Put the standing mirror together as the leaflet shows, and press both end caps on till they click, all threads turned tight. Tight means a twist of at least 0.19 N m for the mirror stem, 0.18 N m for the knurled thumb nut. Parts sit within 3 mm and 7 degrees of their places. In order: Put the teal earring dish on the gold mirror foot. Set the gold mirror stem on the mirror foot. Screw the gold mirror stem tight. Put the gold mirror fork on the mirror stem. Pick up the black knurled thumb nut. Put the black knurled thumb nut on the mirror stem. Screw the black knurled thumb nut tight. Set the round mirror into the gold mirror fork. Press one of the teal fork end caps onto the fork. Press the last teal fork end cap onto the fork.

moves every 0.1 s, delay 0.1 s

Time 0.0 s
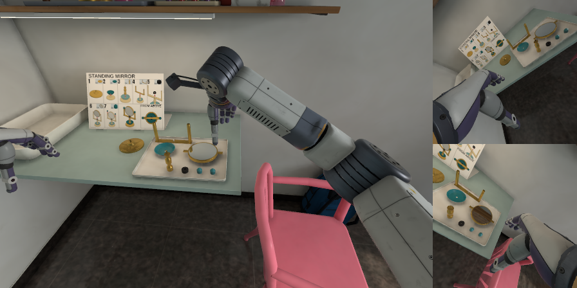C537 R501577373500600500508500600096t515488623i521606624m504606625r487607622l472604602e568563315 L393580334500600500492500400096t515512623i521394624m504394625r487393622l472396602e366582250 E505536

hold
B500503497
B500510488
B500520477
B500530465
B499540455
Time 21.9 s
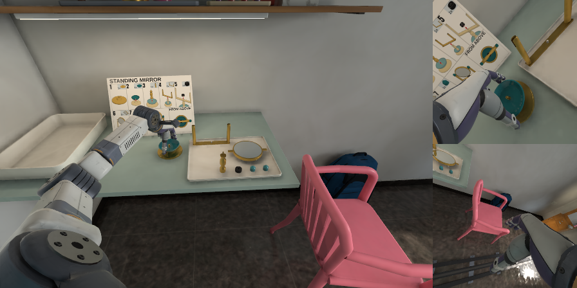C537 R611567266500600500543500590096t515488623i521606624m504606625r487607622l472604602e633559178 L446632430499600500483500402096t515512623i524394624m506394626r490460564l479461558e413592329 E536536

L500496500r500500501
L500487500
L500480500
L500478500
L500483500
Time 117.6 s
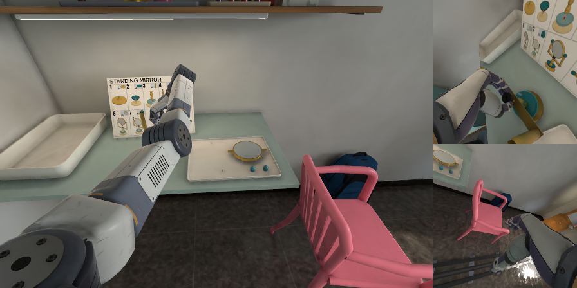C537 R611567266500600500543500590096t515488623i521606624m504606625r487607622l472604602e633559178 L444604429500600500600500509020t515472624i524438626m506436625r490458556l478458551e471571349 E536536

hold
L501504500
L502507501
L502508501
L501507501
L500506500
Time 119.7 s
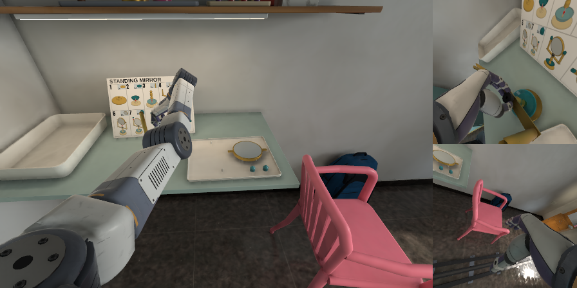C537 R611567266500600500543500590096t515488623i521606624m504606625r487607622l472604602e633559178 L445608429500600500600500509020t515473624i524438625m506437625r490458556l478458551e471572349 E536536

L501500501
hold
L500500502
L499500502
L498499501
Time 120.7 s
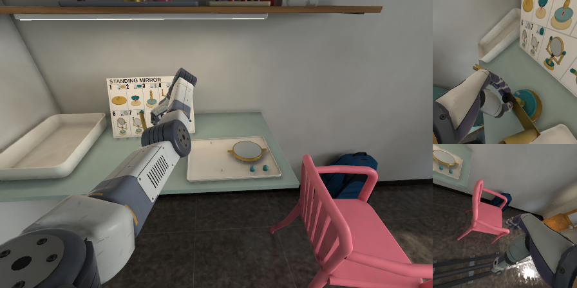C537 R611567266500600500543500590096t515488623i521606624m504606625r487607622l472604602e633559178 L445608430501600500600500509020t515473624i524438625m506437625r490458556l478458551e470572349 E536536

L501500498
L501500499
L502500500
L501500501
L501500502
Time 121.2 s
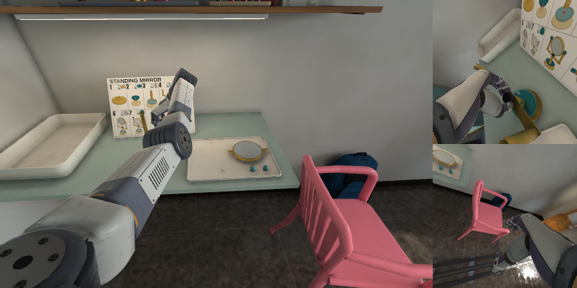C537 R611567266500600500543500590096t515488623i521606624m504606625r487607622l472604602e633559178 L445608429500600500600500509020t515473624i524438625m506437625r490458556l478458551e471572349 E536536

L499500501
hold
L499501499
L500502499
L500502500
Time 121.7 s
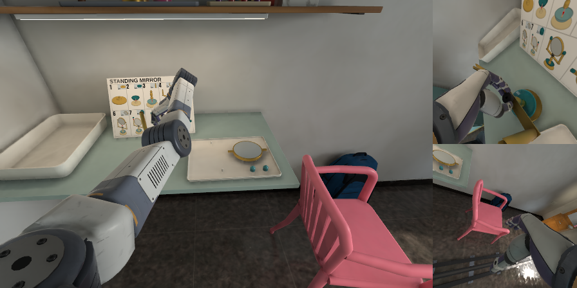C537 R611567266500600500543500590096t515488623i521606624m504606625r487607622l472604602e633559178 L445608430500600500600500509020t515473624i524438625m506437625r490458556l478458551e471571349 E536536

hold
hold
hold
L500501500501505500500
L500502499501512500500
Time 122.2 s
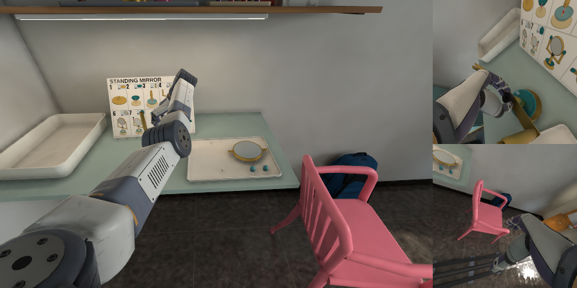C537 R611567266500600500543500590096t515488623i521606624m504606625r487607622l472604602e633559178 L445608430500600500600500509020t515473624i524438625m506437625r490458556l478458551e471572349 E536536

L500502499500524501500i498507498m501503499
L500502500500536501500
L500502499500545500500
L500500499500551500500
L500501499500553500500
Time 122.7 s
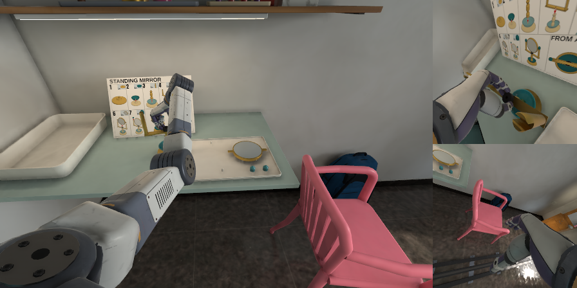C537 R611567266500600500543500590096t515488623i521606624m504606625r487607622l472604602e633559178 L445609430500600500593500464021t516473624i523438626m506437625r490458556l478458551e473592343 E536536

L500501499500553500500
L500501499500553500500
L500501499500554500500
L499500499500553500500
L499501500500553499500
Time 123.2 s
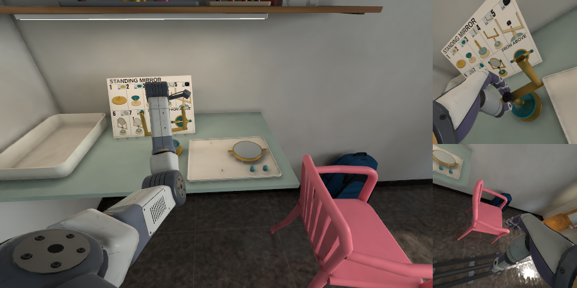C537 R611567266500600500543500590096t515488623i521606624m504606625r487607622l472604602e633559178 L445609430499600500528500404020t516472624i523437626m507436625r490458556l478458551e465603338 E536536

L499501500500553499500t499489497i499509497
L499500500500554499500
L499500500500554499500
L499500500499551499500
L499500499500534499500
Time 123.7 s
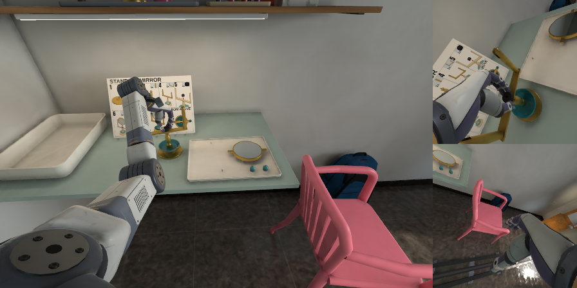C537 R611567266500600500543500590096t515488623i521606624m504606625r487607622l472604602e633559178 L445609430499600501440500420020t516472624i524437626m507436625r490458556l478458551e451595342 E536536

L499500499500515499500
hold
hold
L499500500499498500500t500491498i499507498
L499499500499495500500t500497499i499503499m500501499
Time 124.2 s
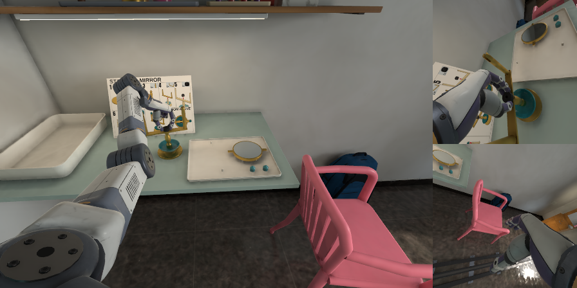C537 R611567266500600500543500590096t515488623i521606624m504606625r487607622l472604602e633559178 L445609430500600501419501442020t515472624i524437625m507436625r490458556l478458551e446587345 E536536

L499499500500486500500t500501500i500499500m500499500e510514496
L500500500500475500500t500503500i500497500m500497500
L500500500500460500500t500503500
L500500500500450500500
L500501500500445500500t501500500
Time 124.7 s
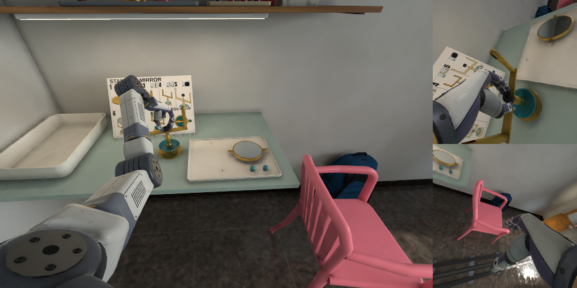C537 R611567266500600500543500590096t515488623i521606624m504606625r487607622l472604602e633559178 L445609430500600500443500418026t515475624i524434626m507433625r490458556l478458551e451595342 E536536

L501500500500443500500t500499500e532519490
L501500500500443500500
L501500500500443500500
L501500501500444500500
L501500501499443500500
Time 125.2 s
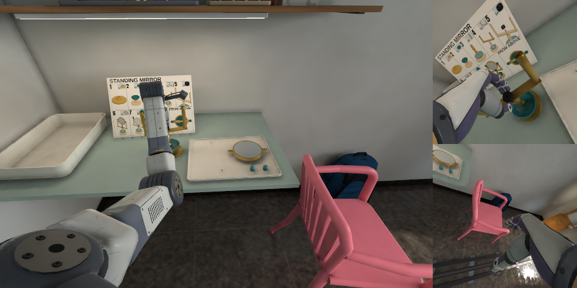C537 R611567266500600500543500590096t515488623i521606624m504606625r487607622l472604602e633559178 L445609429501600501535500406026t515474624i524433626m507433625r490458556l478458551e466603338 E536536

L501500501499442501500i500498500r500501502l500501501
L501499500499445501500
L501499500499452501500l500500501
L500499500499460501500m500499500r500500502l501500501
L499500501500465500500r500501504l501501504
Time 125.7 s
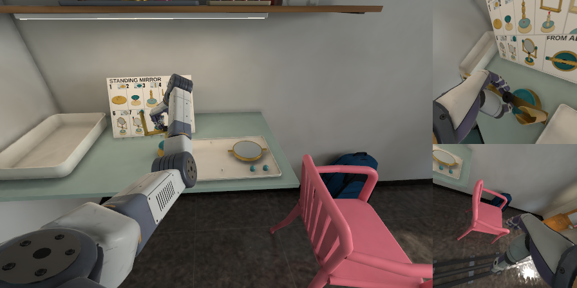C537 R611567266500600500543500590096t515488623i521606624m504606625r487607622l472604602e633559178 L445608430501600501596500473027t515474624i524432626m507433625r490459558l478459552e474589344 E536536

L500500500500475500500r500501504l500501503
Lr500501504l500500503
Ll500500502
L500500500500500500500r500500502
hold
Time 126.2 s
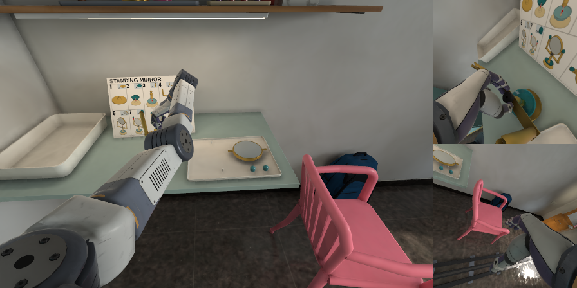C537 R611567266500600500543500590096t515488623i521606624m504606625r487607622l472604602e633559178 L445608430500600501600500508028t515474624i524432626m507432625r490460563l478460556e472574349 E536536

Lt500496500i499506500m500505500r500500502l501501503
hold
Lt500501500i500506500m500505500
L500500500499501500500t500498500i500502500m500501500
L500500500499503500500t501493499i499503499m499502499r500500499l500500499
L500500501500506500500t501488497i499505498m499503498r500500497l500500497
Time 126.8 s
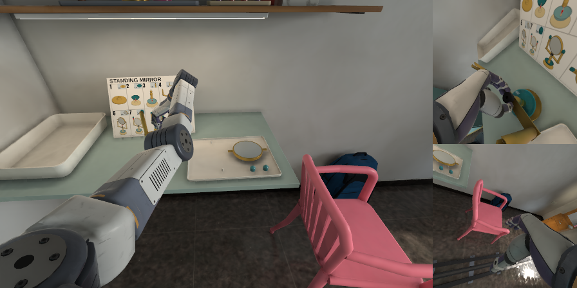C537 R611567266500600500543500590096t515488623i521606624m504606625r487607622l472604602e633559178 L445608430500600500600500508024t515474624i524436626m507436626r490460566l479461560e472574349 E536536

L500500501500512500500t501487497i499506498m500504498l501500497
L500500500500524500500t501487497i499507498m500505498r500500497
L500500500500536500500r500500497l501499498
L500500500500546500500l501500498
L500500500500551500500r500500497l500500498
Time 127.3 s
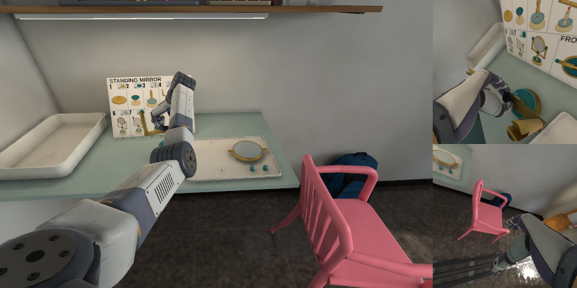C537 R611567266500600500543500590096t515488623i521606624m504606625r487607622l472604602e633559178 L445608430500600500597500476021t515472624i524436626m506436625r490460562l479460556e474587345 E536536

L500500500500553500500l500500498
L500500500501553500500t500488497r500499497l500500498
L499500500501553500500
L499500500500554500500r500499498l500499498
L499500500500554500500
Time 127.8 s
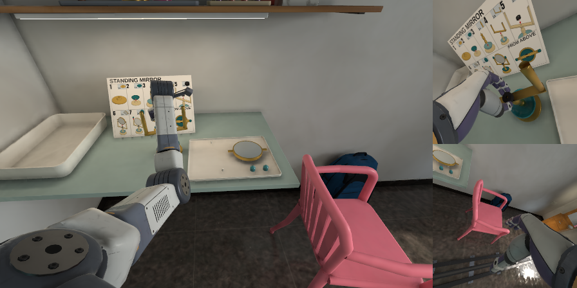C537 R611567266500600500543500590096t515488623i521606624m504606625r487607622l472604602e633559178 L446608430500600500542500409021t515472624i524436626m506436625r490460558l479460553e468602338 E536536

L499500500500554500500
L499500500500554499500r500499499l500499499
L499500500500554499500
L500500500500554499500
L500500500500548499500r499498499
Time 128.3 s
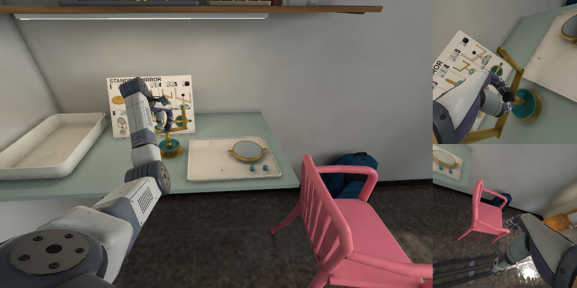C537 R611567266500600500543500590096t515488623i521606624m504606625r487607622l472604602e633559178 L445609430499600500452500412021t515472624i524436626m506436625r490458556l478459551e454597342 E536536

L499500500500529499500
hold
L500500499499502500500
L500500500
hold
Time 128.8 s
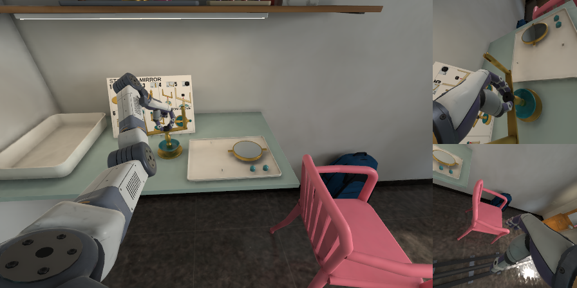C537 R611567266500600500543500590096t515488623i521606624m504606625r487607622l472604602e633559178 L445608430500600501419501442021t515472624i524436626m506436625r490457556l478458551e447586345 E536536

hold
L500499500500498500500t500489497m500504499
L500499500500494500500t500495499i500503499m500502499
L500500500500485500500t500501500i500499500m500499500
L500500500500475500500t500503500i500497500m500497500
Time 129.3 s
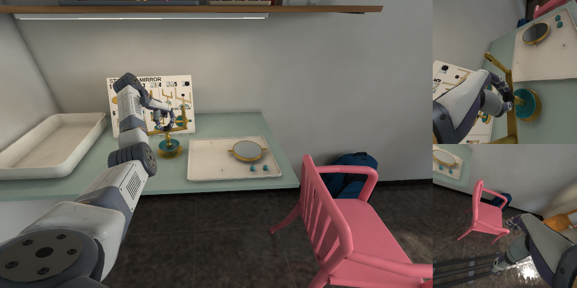C537 R611567266500600500543500590096t515488623i521606624m504606625r487607622l472604602e633559178 L445608430500600500421500439021t515472624i524436626m506436625r490457556l478458551e447587345 E536536

L500500500500461500500t500503500i499497500m500497500e523531488
L500500500500450500500
L500501500499445500500i500498500
L501501500499443500500r500501502l500501501
L501500500500443501500t501500500r500502506l501502505
